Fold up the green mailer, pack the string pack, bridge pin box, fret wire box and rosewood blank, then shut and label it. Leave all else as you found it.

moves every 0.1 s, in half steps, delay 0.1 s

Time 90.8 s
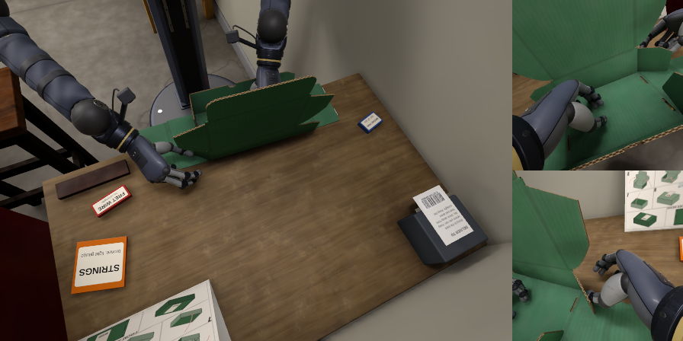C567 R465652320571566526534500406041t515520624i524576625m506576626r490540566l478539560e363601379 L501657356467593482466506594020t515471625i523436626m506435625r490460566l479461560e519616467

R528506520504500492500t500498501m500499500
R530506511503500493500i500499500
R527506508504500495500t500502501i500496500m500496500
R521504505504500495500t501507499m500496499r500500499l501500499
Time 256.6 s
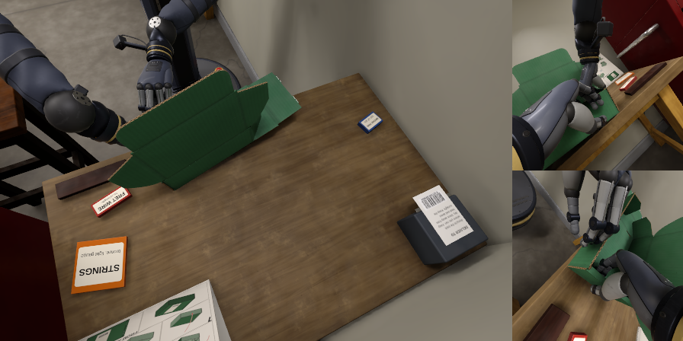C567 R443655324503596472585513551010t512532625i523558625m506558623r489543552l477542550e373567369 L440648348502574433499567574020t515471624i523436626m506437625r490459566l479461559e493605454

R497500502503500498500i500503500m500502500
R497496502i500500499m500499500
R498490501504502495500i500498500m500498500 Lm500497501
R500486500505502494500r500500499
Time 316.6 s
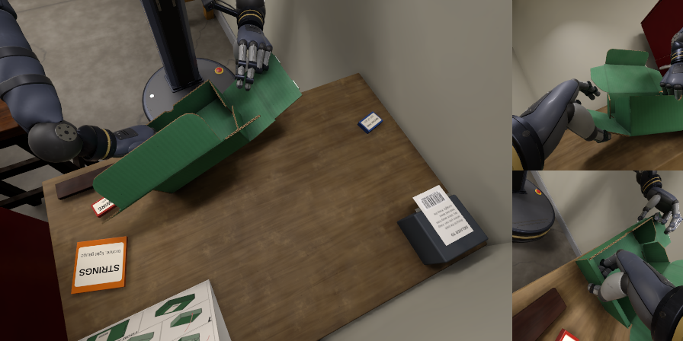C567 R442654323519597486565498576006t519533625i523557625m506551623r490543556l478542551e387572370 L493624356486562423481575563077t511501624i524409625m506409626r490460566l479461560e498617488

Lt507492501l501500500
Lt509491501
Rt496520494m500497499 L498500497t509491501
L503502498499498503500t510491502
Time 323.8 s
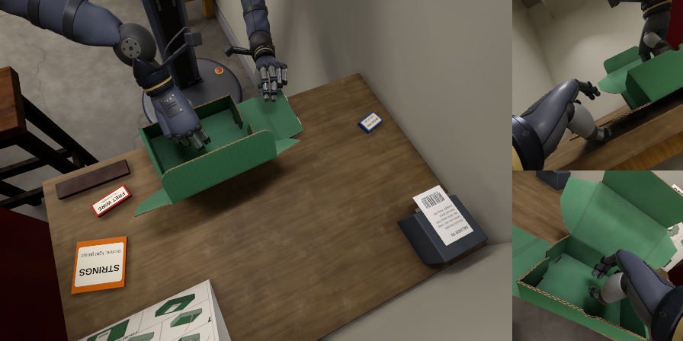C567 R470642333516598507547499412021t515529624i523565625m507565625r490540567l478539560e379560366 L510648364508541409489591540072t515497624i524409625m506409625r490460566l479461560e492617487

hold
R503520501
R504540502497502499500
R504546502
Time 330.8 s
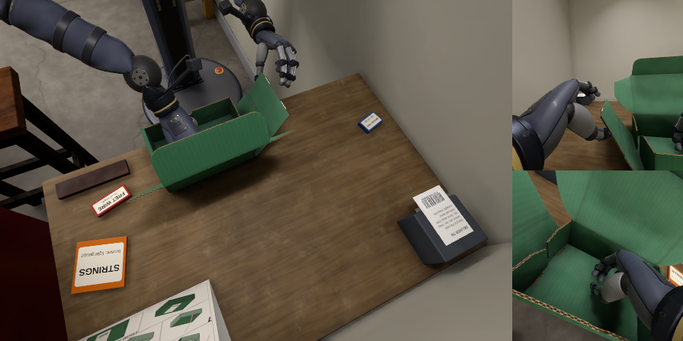C567 R471658333524597508546496411009t516537622i523564625m506558621r490541565l478539558e382572370 L512631364496548413438567540071t515496624i524410625m506410625r490460566l479461560e477618491

Le512500504
hold
Le518502505
hold
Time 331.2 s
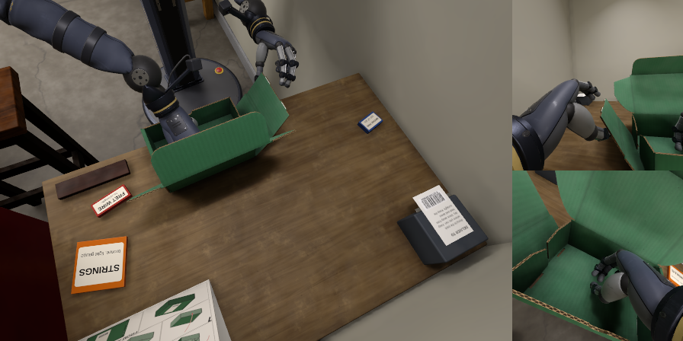C567 R471658333524597508546496411009t516537622i523564625m506558621r490541565l478539558e382571370 L512630363497549413438567540071t515496624i524410625m506410625r490460566l479461560e479618491

Le523502506
Le532502507
Le537500508
Le545498508
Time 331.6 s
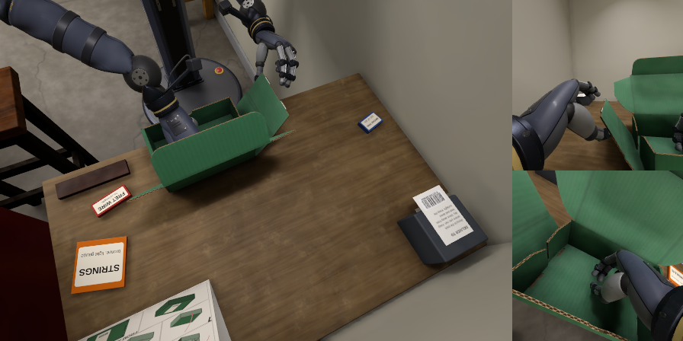C567 R471658333524597508546496411009t516537622i523564625m506558621r490541565l478539558e382572370 L512630363497549413438567540071t515497624i524410625m506410625r490460566l479461560e484618492

Le559496508
Le569494506
Le577488503
Le581482498
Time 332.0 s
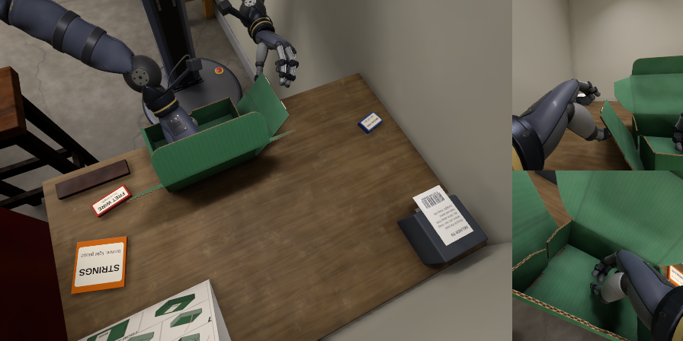C567 R471658333524597508546496411009t516537622i523564625m506558621r490541565l478539558e382572370 L512630363497549413438567540071t515497624i524410625m506410625r490460566l479461560e496617494

L501504497499500503500e573480493
R495522503505500497500 L503510501498492511500t500499500e532492493
R494522502507500493500 L504514502494484519500e488504494
R492522503506500491500 L500518500493486515500
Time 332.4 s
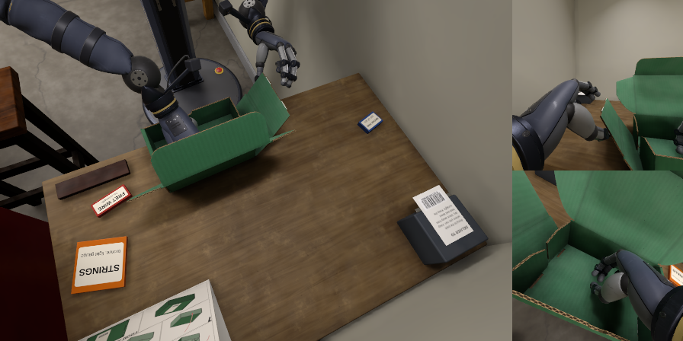C567 R471658333526596509546496411009t516537622i523564625m506558621r490541565l478539558e381572370 L513631364498547412432564536071t515496624i524410625m506410625r490460566l479461560e509614493

R492522503506500491500 L501520497494492509500t501499500i500501500m500501500
R495522503507500493500 L495528493495498503500
R495522503507502493500 L489534491496500501500t501498500
L482538488496500498500t500499500i500501500m500501500
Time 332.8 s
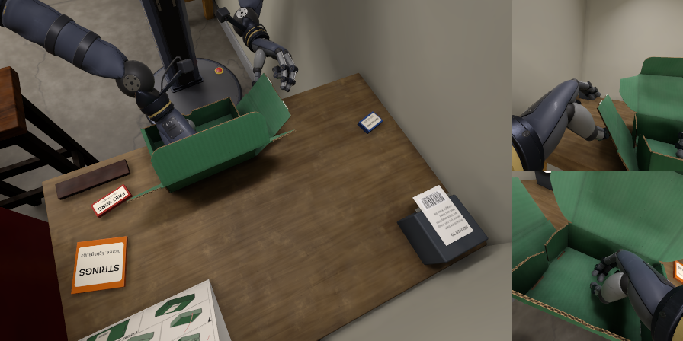C567 R471658333533594512545495411009t516537622i523564625m506558621r490541565l478539558e379573370 L512636364500542409427562529069t515495624i524411625m506411625r490460566l479461560e506615491

R495524503503500498500 L479536488495500496500t500498500
L481526486497502495500t500499500i500502500m500502500
L485516489498502494500i500501500m500501500
L488504489499506488500i500502500m500501500
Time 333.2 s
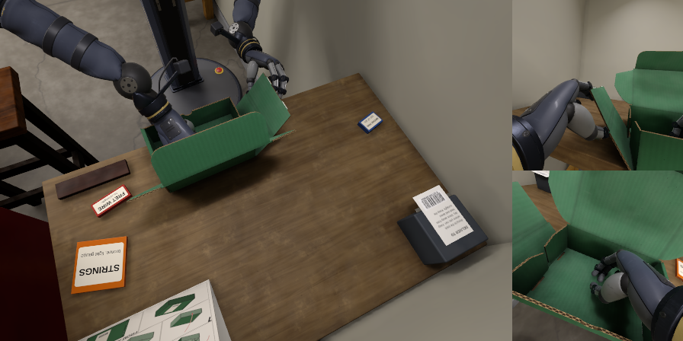C567 R471658332536593513545495411009t516537622i523564625m506558621r490541565l478539558e378573371 L508642362500539408429565527067t515494624i524412625m506412625r490460566l479461560e504615486

L488498489500510483500t500498500i500501500
L489494491500514478500t500499500i500502500m500501500
L486492490501516477500
L485488486505518475500
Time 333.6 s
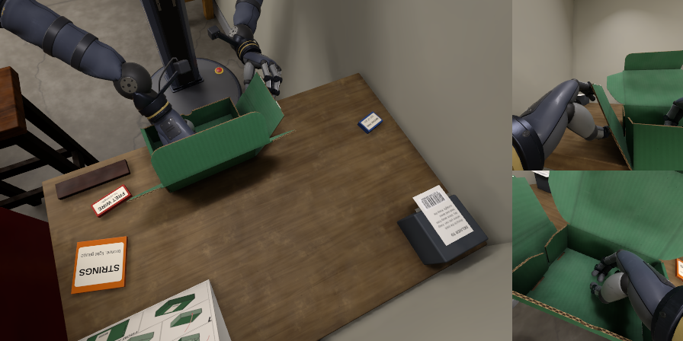C567 R471658332536593513545495411009t516537622i523564625m506558621r490541565l478539558e378573371 L505641360498539408441574532065t515493624i524413625m506413625r490460566l479461560e507614484

L481486486506520474500t500501500
L480488485507522471500
L477494484507522468500
L473498482508522463500i500499500
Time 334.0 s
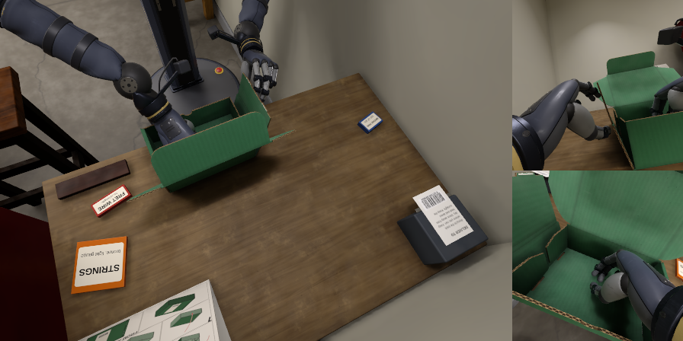C567 R471658332536593513545495411009t516537622i523564625m506558621r490541565l478539558e378573371 L500638358493543410464583543065t515493624i524414625m506413625r490460566l479461560e513612483

L470500482511522456500m500499500e527484483
L469500480512522450500e526484485
L469502483514522449500e521486485
L474504484514524454500e523486484
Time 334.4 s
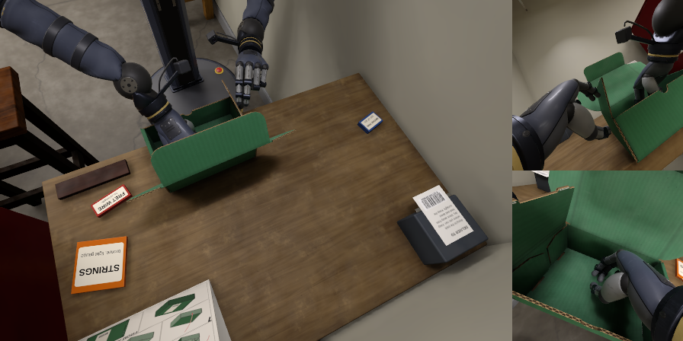C567 R471658332536593513545495411009t516537622i523564625m506558621r490541565l478539558e378573371 L494638355496552415501585552066t515493624i523413625m506412625r490460566l479461560e518609480

L479504483515528458500t500499501i501501501m500501500
R496522505504500502500 L483506483518532466500i502501501
L489508484521532471500t500498500i502503500m500503500
L494510485523532474500t500493500i501503500
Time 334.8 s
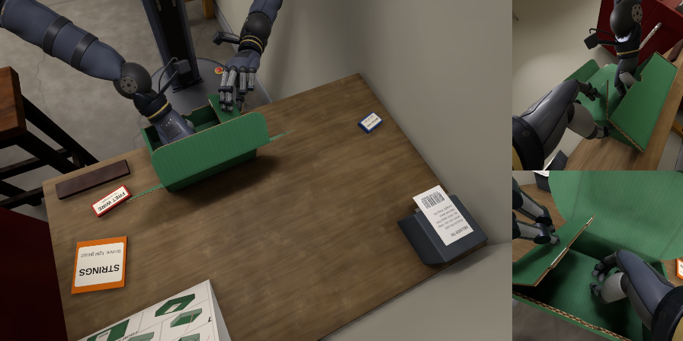C567 R471658333535593513545496411010t516536622i523564625m506558621r490541565l478539558e378573371 L489639352496563422536573558065t515493625i523413626m506413625r490460566l479461560e525604475

L495510486523534477500t501481498i500508499m500508499r500500498l500500498
L499510484524532479500t502467494i499515499m500514497r500500497l501500497
L501510484526530482500t503464492i499517498m500515496e538374401
L497508482526530485500t503470493i499516498m500511498r500500497l501499497e511368393
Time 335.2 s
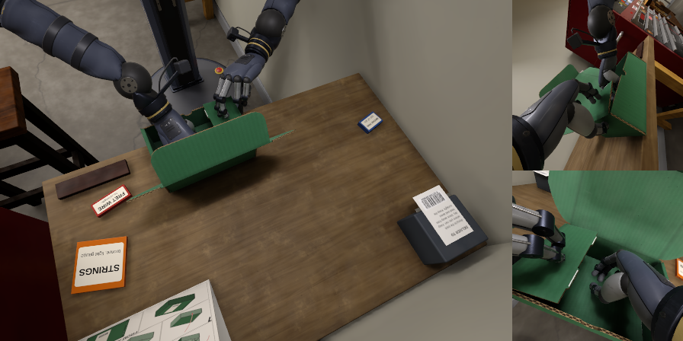C567 R471657333535593513545496411010t516536622i523564625m506558621r490541565l478539558e378573371 L489642351492577436561554557043t514481624i523422625m506424624r490460564l479461557e538586460

L492506478526532485500t503478494i500512498m500508499l500500498e480370387
L492506478525530483500t502487497i500506499m500502501l500500499
R500524507t499495502 L494508480523528484500t500499500i501499500m500497502r500500502l500500502
L495510482521526485500t498509502i501495501m500492503l500500502e435446433
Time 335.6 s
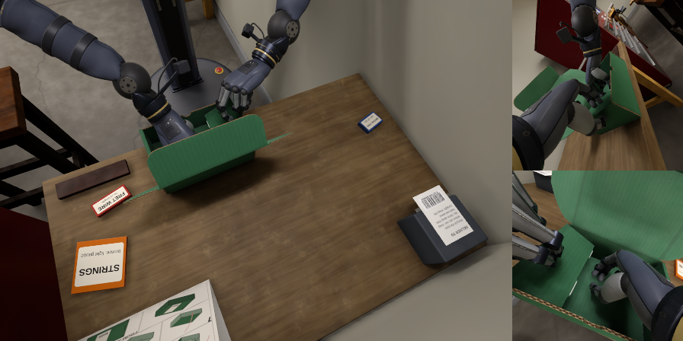C567 R470657332535593513545495411011t516536622i523564625m506559621r490541565l478539558e378573371 L490644349491588453579535550024t517471622i523431624m506433622r490460561l479461555e536560439

Rr500500499l501500499 L497514485521524485500t498511502i501494501m500493502e437472451
L499514491515516490500t499510502i501495501m500495501r500500502l500500502
Lt500505501r500500502
Lt500501500r500500502l500500502
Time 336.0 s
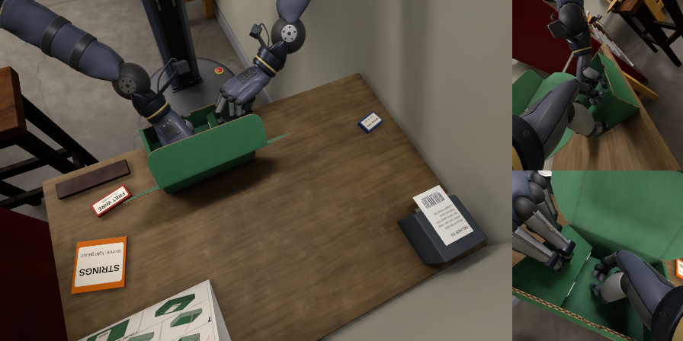C567 R470657332536593513545496411011t516536623i523564625m506559621r491541564l479539558e378573371 L490645347494593465588522542043t515482624i524423625m506425625r490460564l479461558e525551428

hold
Rt499494502l500500501 Lt500497500i500499500m500502500
Rr499500501 L494510495505506497500t500495500i500502500m500501500
L496512491510512493500t500492499i500504500m500503500r500500498l501500498e467506484
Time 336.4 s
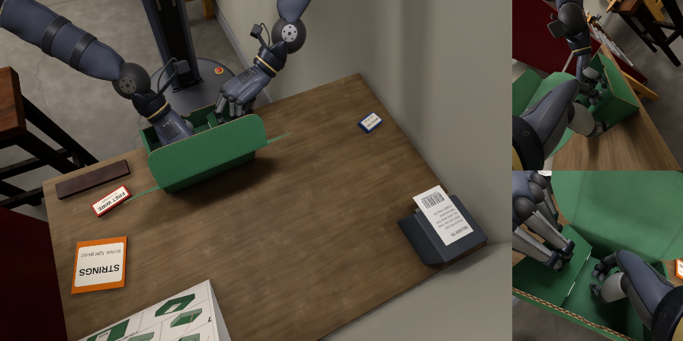C567 R470657332535593513545496411011t516536623i523564625m506559621r491541564l479539558e378573371 L491645347494593465588521542042t515481624i524422625m506425625r490460566l478461559e525551428

L495512489512512492500r500500497e465510485
L496514491512510492500l500500497e470518489
L498514494508506494500t500496499i499505499m500503499r500500498
L501514497507502495500r500499498l500499498
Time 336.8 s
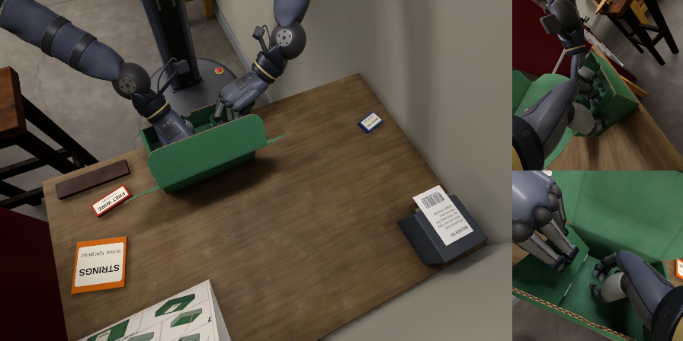C567 R470657332535593513545496411010t516536623i523564625m506559621r490541565l479539558e378573371 L491646346498596472593513536034t515475624i524424625m506427625r490460563l479461557e518553425

L500514500504502495500
L500514500502502496500i500503500e498508501
L500512500503500498500m500502500e502510503
L503512501503500498500i500503500
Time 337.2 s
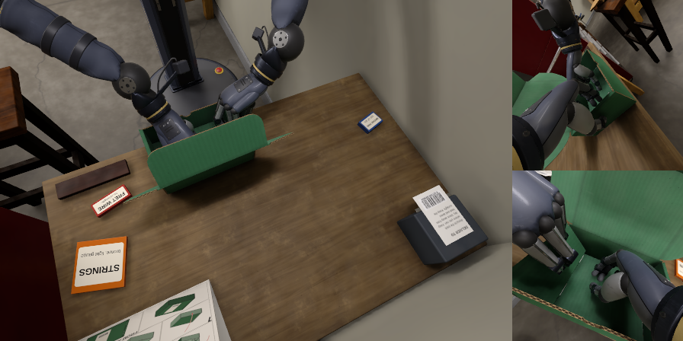C567 R470657332535593513545496411011t516536623i523564625m506559621r490541565l479539558e378573371 L491648346501597474593509535030t515473623i524426625m506429624r490459562l479460555e517554425

L503512501502500496500t500498500m500502500
L503512501502502496500i500503500
L503510501504502495500t500498500i500503500m500502500
L503510501504502495500i500503500e498504501
